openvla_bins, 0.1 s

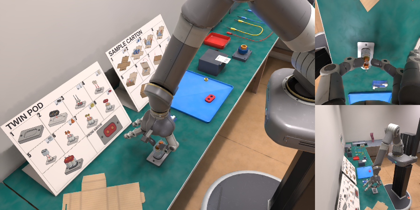R -2 151 1023, -4 71 70, -84 -41 36, 16, tips 0 -21 158, 30 118 162, 0 19 160, -30 124 157. Camera 880, -1 -73 -68

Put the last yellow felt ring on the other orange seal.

128 127 127 128 128 128 27 128 128 128 128 129 127 128 128 128 128 128 128
